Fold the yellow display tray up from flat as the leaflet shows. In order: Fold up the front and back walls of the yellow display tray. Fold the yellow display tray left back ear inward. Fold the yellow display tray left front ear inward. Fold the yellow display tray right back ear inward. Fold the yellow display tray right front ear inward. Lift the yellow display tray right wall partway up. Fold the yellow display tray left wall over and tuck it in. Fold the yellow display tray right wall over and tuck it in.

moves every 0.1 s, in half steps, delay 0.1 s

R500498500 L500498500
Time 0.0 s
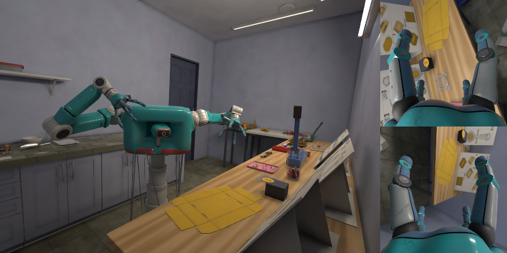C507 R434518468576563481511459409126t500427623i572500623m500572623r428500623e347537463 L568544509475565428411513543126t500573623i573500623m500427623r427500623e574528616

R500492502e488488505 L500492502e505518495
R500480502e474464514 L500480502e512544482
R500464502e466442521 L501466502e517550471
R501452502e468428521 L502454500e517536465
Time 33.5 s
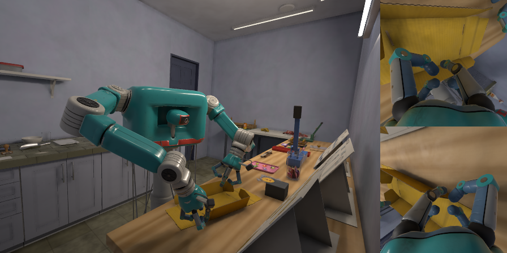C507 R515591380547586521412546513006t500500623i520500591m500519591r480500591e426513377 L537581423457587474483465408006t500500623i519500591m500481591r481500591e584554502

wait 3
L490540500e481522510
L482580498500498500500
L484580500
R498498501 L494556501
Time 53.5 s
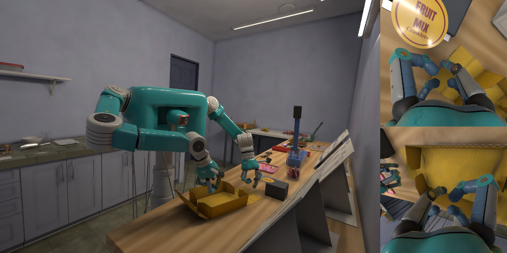C507 R529581417543587526411535529006t500500623i520500591m500519591r480500591e438524382 L580593447517594471549466420006t500500623i519500591m500481591r481500591e591555531

hold
R499540504 L492518498
R498578508 L489536495
R496576507 L491534496
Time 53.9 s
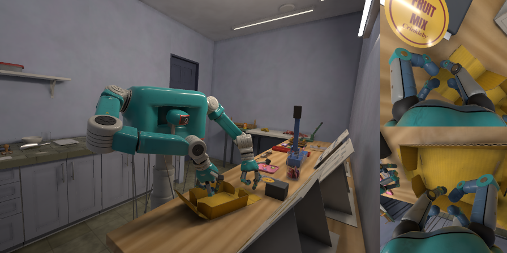C507 R529592418542587526411535529006t500500623i520500591m500519591r480500591e438529384 L579598446517594471549466419006t500500623i519500591m500481591r481500591e589556531

R498552501 L496520499
R496536499 L498510501
R495524497 Lt500501501
R497512497 L497510503502500500500t500501501
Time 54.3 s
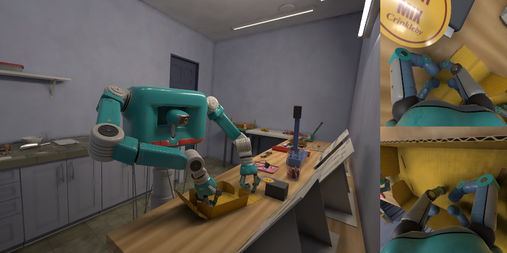C507 R528598418543586526411536529006t500500623i520500591m500519591r480500591e438533386 L579599446518594470548465420005t500499623i519500591m500481591r481500591e589557531

hold
Lt500501501
Rt500500501 L498510501
hold
L492506498
L487502495
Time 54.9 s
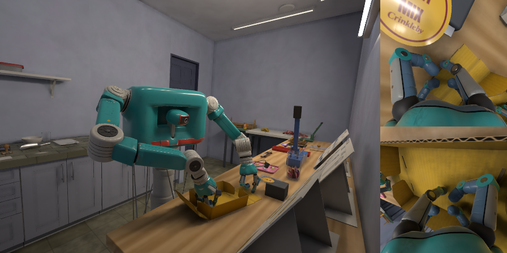C507 R528598418544586526411536529005t500500623i520500591m500519591r480500591e437533386 L579599446519594470548465420005t500500623i519500591m500481591r481500591e589557531

L485500492t500501501
L483500492
L485498492
Rt500496502 L489496495
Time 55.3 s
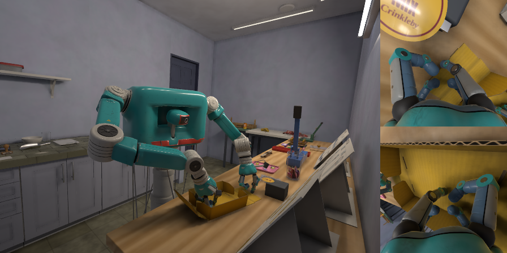C507 R528598417543586526411536529003t500503622i520500591m500519591r480500591e437533386 L577598445519594471549466420006t500500624i519500591m500481591r481500591e588557529

Rt500495503 L491490496
Rt500494504 L491484496
Rt500493504 L489482493
L489482493t500500499
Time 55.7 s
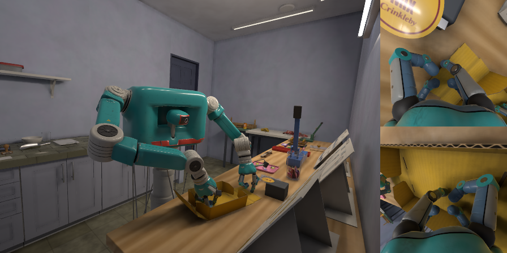C507 R528598417543586526411536529002t500504621i520500591m500519591r480500591e437533386 L577597445519594472549466420006t500501624i519500591m500481591r481500591e589557528

Rt500492505
R497512503t500491505 Lt500499499
Rt500491505
Rt500490505
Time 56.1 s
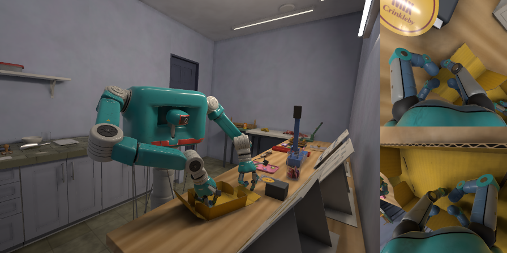C507 R528598417543586526411536529003t500503622i520500591m500519591r480500591e437533386 L577595445519594471549466420007t500501624i519500591m500481591r481500591e589557528

L494496499497500503500t500498499
R496514501t500490506 L494496499491502512500
R492514500t500489506 L496494499486502523500
L492488498483502529500t500498499
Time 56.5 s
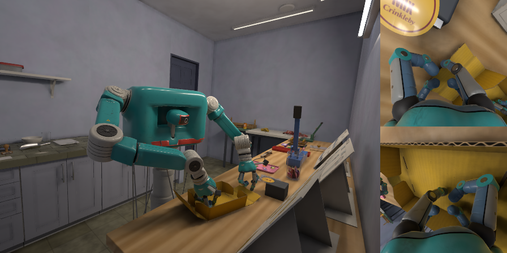C507 R527598417543586526411536529004t500502623i520500591m500519591r480500591e436533386 L577595445513594467551465421007t500501624i519500591m500481591r481500591e589557532

Rt500490505 L489482495483502529500
Rt500490504 L483480492483502529500t500497499
L484482490486502525500
L478490489492502515500t500498499
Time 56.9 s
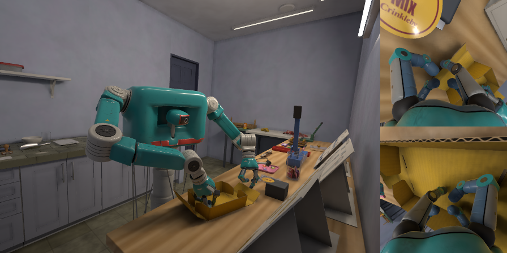C507 R527598417543586526411536529006t500500623i520500591m500519591r480500591e436533386 L575591444495590456558467425006t500500623i519500591m500481591r481500591e588557537

L473496485497500505500
L473492483
L477488486
L477478486502500499500t500501500
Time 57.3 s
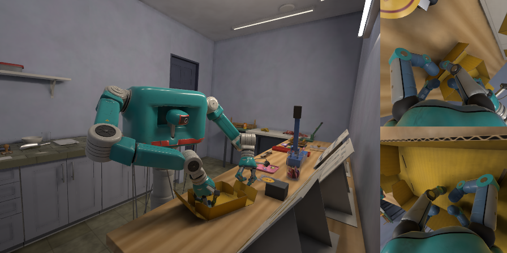C507 R527598417543586526411536529007t500499623i520500591m500519591r480500591e436533386 L569589441491588454559467426004t500498622i519500591m500481591r481500591e587559534

Rt500492504 L474466481503500495500t500501501m500499500
L464462477507500489500t500502501
L457466473510500486500
Rt500493504 L456478469516500483500t500502501
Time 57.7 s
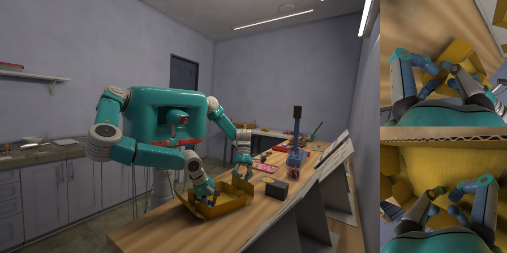C507 R527598417543586526411536529007t500499623i520500591m500519591r480500591e436533386 L563583437496590457557467425005t500499623i519500591m500480591r481500591e587558522

L454488468521500482500e492482404
L456494471525502481500t500502501e495468402
L461498474527502480500e493460402
L472502479529500480500e491456409
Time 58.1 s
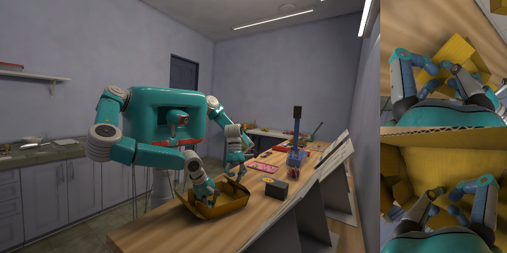C507 R527598417544586526411536529006t500500623i520500591m500519591r480500591e436533386 L552581430511596475551473418006t500500623i519500591m500480591r481500591e585552501

L481504483531498483500e491454420
Rt500493504 L488504489531498483500e486454429
L490506491531498483500e483458434
L492508492532496485500t500501501e478460439
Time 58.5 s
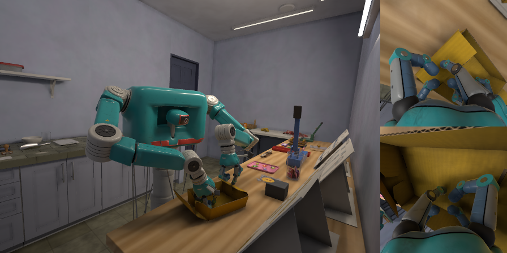C507 R527598417544586526411536529006t500500623i520500591m500519591r480500591e436533386 L549582428525597498549485414007t500501623i519500591m500480591r481500591e582542484

L494510492530496487500e474466446
L497506495518498492500e483478469
hold
hold
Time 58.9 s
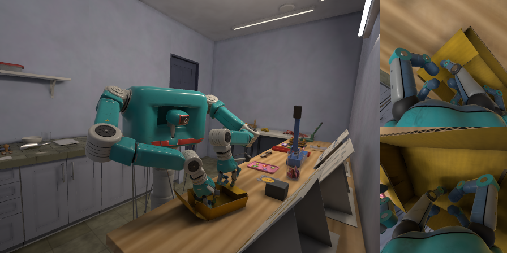C507 R527598417544586526411536529006t500500624i520500591m500519591r480500591e436533386 L549583428531594512550495414007t500501624i519500591m500480591r481500591e578537477

Rt500493504
Lt500499500
hold
Rt500492504 L499500498503500505500t500499499
L495504495504500507500t500500499e501490494
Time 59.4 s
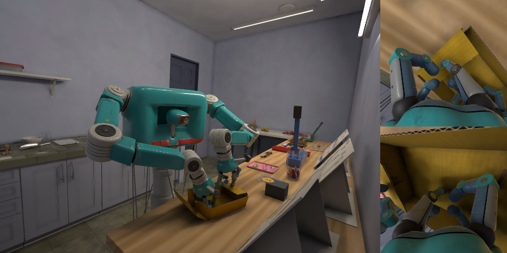C507 R527598417544586526411536529005t500500624i520500591m500519591r480500591e436533386 L549583428531594512550495414006t500500624i519500591m500480591r481500591e578537477

L495516495502500509500e507486496
L499524496500500510500e510488500
L500516498e506496501
Rt500491503 L502508500t500501501e502500500
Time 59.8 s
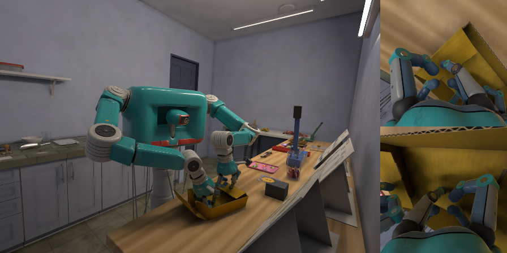C507 R527598417544586526411536529005t500500624i520500591m500519591r480500591e436533386 L548586427525596513550499414004t500498621i519500591m500480591r481500591e580534476

Rt500491503
hold
Rt500493503 L500506502t500503502
Rt500494503 L494510501500500502500t500504503
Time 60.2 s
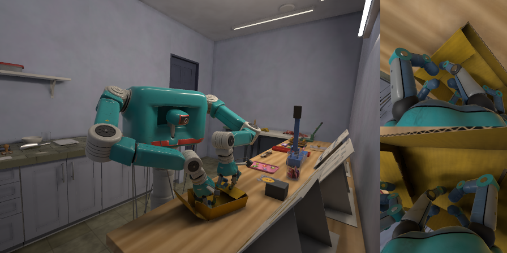C507 R527598417543586526411536529007t500499623i520500591m500519591r480500591e436533386 L548586426524596513550499414003t500497621i519500591m500480591r481500591e580534476

L490516498499500504500t500505503e497500497
L491522496t500506504e497496495
L493522496500500502500e497496495
L494518499
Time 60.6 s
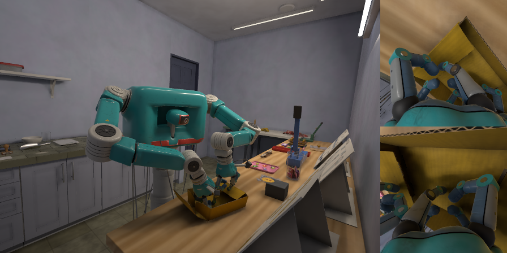C507 R527598417544586526411536529007t500499623i520500591m500519591r480500591e436533386 L545588425523597512550499414000t500494619i519500591m500480591r481500591e579532475

Lt500510506
Rt500495504
Lt500512507
hold
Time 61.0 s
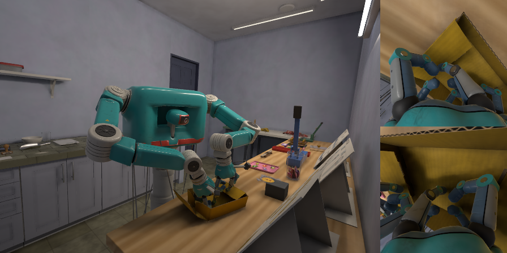C507 R527598417544586526411536529006t500500623i520500591m500519591r480500591e436533386 L545589425523597513550499414000t500494619i519500591m500480591r481500591e579532474

L500516502t500513508
L496520499t500514508e499500498
Lt500515509e499498498
Lt500517509
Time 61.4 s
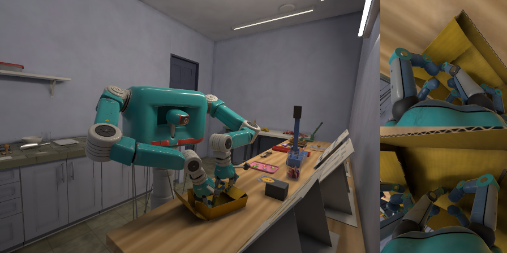C507 R527598417544586526411536529006t500500624i520500591m500519591r480500591e436533386 L544589425523597512550499413000t500494619i519500591m500480591r481500591e579531473

R500516500t500493503 L503516503
Lt500518509
L503514503t500519509
Rt500494502 L505504503t500520510
L509494504t500521510e510486500
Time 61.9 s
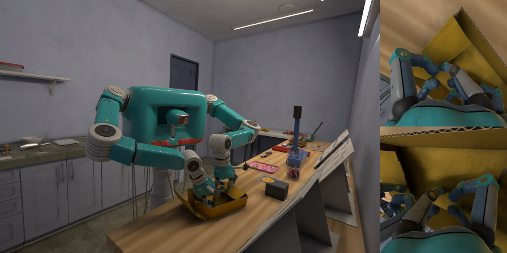C507 R527598417544586526411536529006t500499624i520500591m500519591r480500591e436533386 L544589425522597513550500413001t500495620i519500591m500480591r481500591e579531473

L514486503t500521509e515476499
Rt500495503 L515484506t500520507e516476500
L511490505
Rt500496503 Lt500510502
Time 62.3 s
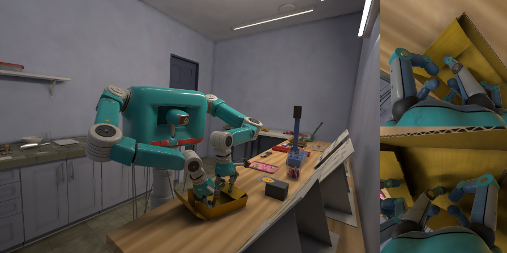C507 R527598417544586526411536529006t500499623i520500591m500519591r480500591e436533386 L545586426522597513550500413020t500514629i519500591m500480591r481500591e582526473

Lt500505501
Lt500501500
Rt500495503 Lt500499500
L504498501t500497499
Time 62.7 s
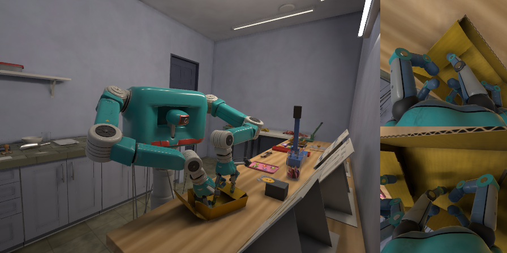C507 R527598417544586526411536529006t500500623i520500591m500519591r480500591e436533386 L546586426522597512550500413022t500516630i519500591m500480591r481500591e582526473

L506498501t500496499e504488499
L506498501t500494498e505482497
Rt500495503 L503498503t500493498e505484497
Lt500493497
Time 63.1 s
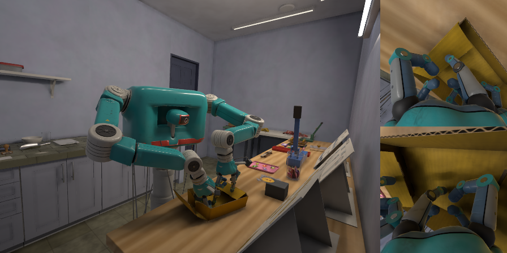C507 R527598417544586526411536529006t500500623i520500591m500519591r480500591e436533386 L546585426522597513550500414017t500511628i519500591m500480591r481500591e583523473

Lt500493497
Lt500493497
Rt500495503 Lt500492496
Lt500492495
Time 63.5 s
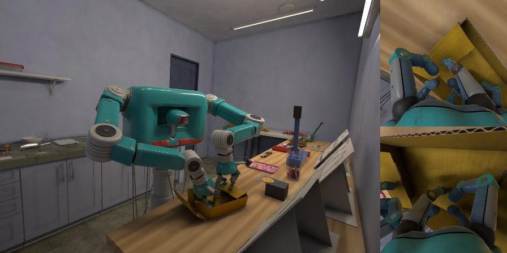C507 R527598417544586526411536529006t500500623i520500591m500519591r480500591e436533386 L546585426522597513550500414008t500502624i519500591m500480591r481500591e583523473

Lt500494496
L502500499
Lt500498499
hold
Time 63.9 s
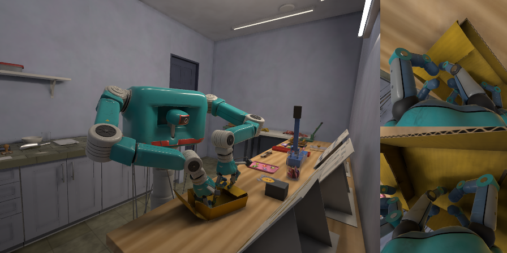C507 R527598417544586526411536529006t500500623i520500591m500519591r480500591e436533386 L547586426522597513550500414002t500495620i519500591m500480591r481500591e583523473

L500500500t500501500
Lt500502501
Lt500503502
L500500500497502497500
Rt500496503 L500504500489504493500t500503502
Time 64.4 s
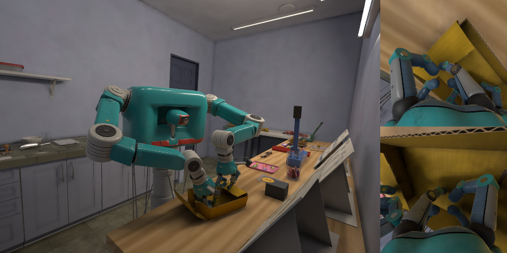C507 R527598417544586526411536529006t500500623i520500591m500519591r480500591e436533386 L546586426524597510549497413003t500496621i519500591m500480591r481500591e583523473

L500508500484504490500t500504503
L498510501482504489500
Rt500495503 L498510500487504493500t500505504
Rt500494503 L500504500495502497500t500505503
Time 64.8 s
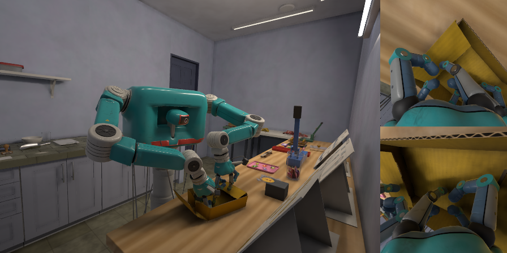C507 R527598417544586526411536529005t500501623i520500591m500519591r480500591e436533386 L546588426530595500546485413005t500498623i519500591m500480591r481500591e584524474

hold
Lt500504502
hold
L502504499t500503501
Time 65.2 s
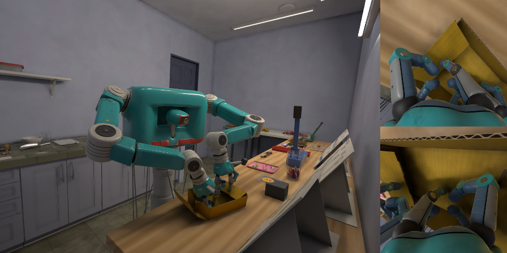C507 R527598417544586526411536529005t500500623i520500591m500519591r480500591e436533386 L546588426530595499546485413007t500501624i519500591m500480591r481500591e584524474

L500510498
L499512498
Rt500494503 L499512498504500499500
L499508498t500501500
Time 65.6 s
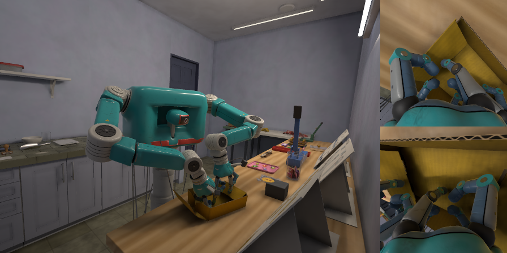C507 R527598417544586526411536529005t500501623i520500591m500519591r480500591e436533386 L546590426531595501546486412009t500502624i519500591m500480591r481500591e582525473

L500504500t500500499
Lt500499499
Rt500493502 Lt500499500
Lt500500501
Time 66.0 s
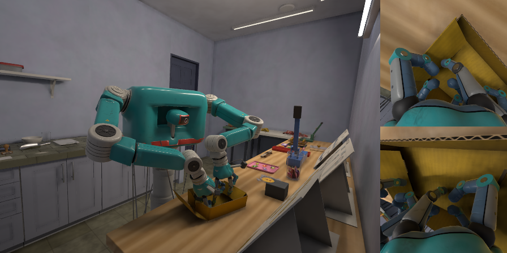C507 R527598417544586526411536529006t500500623i520500591m500519591r480500591e436533386 L546591426531595501546486412008t500502624i519500591m500480591r481500591e582525473

L502500500504498499500t500499500
Rt500495503 L506506501513496497500t500498499
Rt500494503 L508508502518496494500
L508508502520496493500t500498499
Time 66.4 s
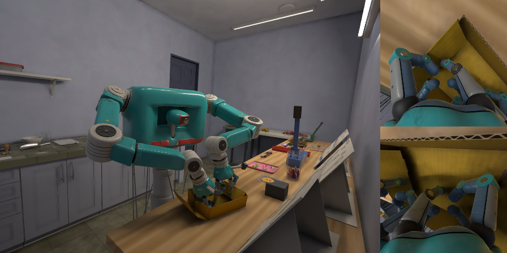C507 R527598417544586526411536529007t500499622i520500591m500519591r480500591e436533386 L546592426533594509548492412007t500501624i519500591m500480591r481500591e580525471

L508506502516496494500t500498499
Rt500497503
Rt500495504
hold
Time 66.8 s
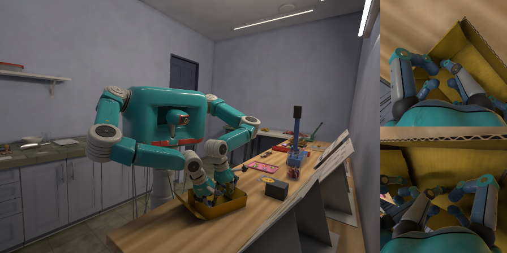C507 R527598417544586526411536529006t500499623i520500591m500519591r480500591e436533386 L547592426535592516549497413006t500500623i519500591m500480591r481500591e577526469

Rt500496503
L501498502496500501500
L498492501488502505500
Rt500496503 L494484499482504508500
Rt500496503 L496478499480504506500t500499500
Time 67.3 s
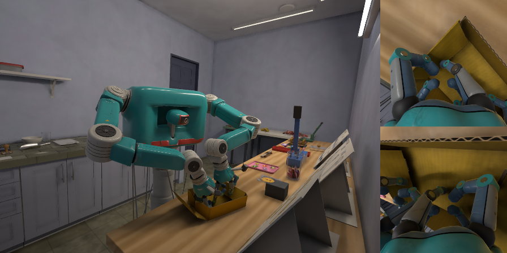C507 R527598417544586526411536529006t500500623i520500591m500519591r480500591e436533386 L546591426533594511548493413006t500500623i519500591m500480591r481500591e580525471

L500474502485504504500
L505474503493502504500
L509478504497500503500
L509484504t500501500
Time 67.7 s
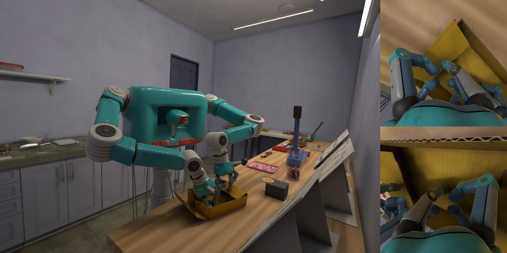C507 R527598417544586526411536529005t500501623i520500591m500519591r480500591e436533386 L547586426530595501547486413005t500498623i519500591m500480591r481500591e584523474

L506488501
L502494500
Rt500495503 Lt500501501
Lt500501501
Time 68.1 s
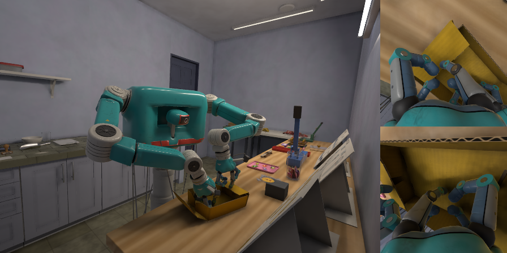C507 R527598417544586526411536529005t500501623i520500591m500519591r480500591e436533386 L548585427530596501547486413005t500499623i519500591m500480591r481500591e585522474

hold
hold
L499504498t500502500
Rt500494503 L497510497
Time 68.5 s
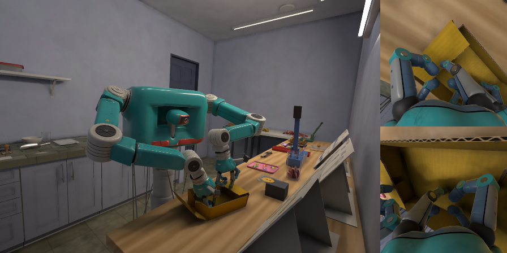C507 R527598417544586526411536529005t500501623i520500591m500519591r480500591e436533386 L547585427530596501547486413005t500499623i519500591m500480591r481500591e585522474

L497514497498502500500t500502501
L496516499
L498510500498500500500
hold
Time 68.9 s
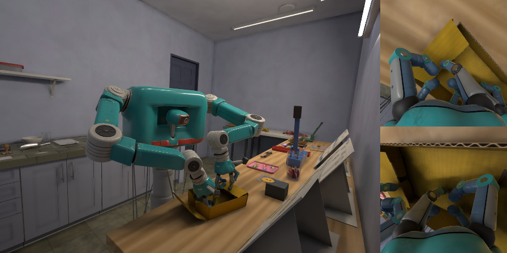C507 R527598417544586526411536529005t500500623i520500591m500519591r480500591e436533386 L546587426530595500546485412006t500500623i519500591m500480591r481500591e584524474

Lt500502501
Rt500494502
L502502500
L500508498
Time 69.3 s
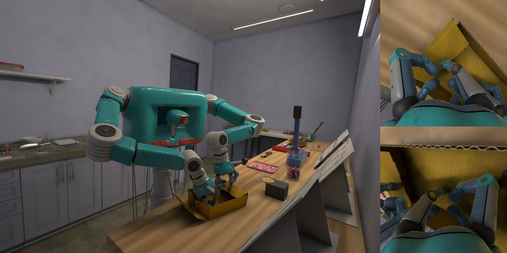C507 R527598417544586526411536529006t500500623i520500591m500519591r480500591e436533386 L546587426530595499546485413006t500500623i519500591m500480591r481500591e584524474

Rt500495503 L499514498
Rt500496503 L497516497502500499500t500502502
L499514498507500498500
Rt500496503 L502510499513498497500
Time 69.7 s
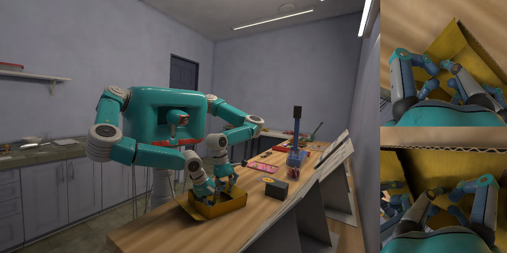C507 R527598417544586526411536529006t500500623i520500591m500519591r480500591e436533386 L546590426531595500546486412007t500501624i519500591m500480591r481500591e582525473

L506510501518496494500
L508508502518494492500t500502501
L510506502516494494500
L507502504511498497500
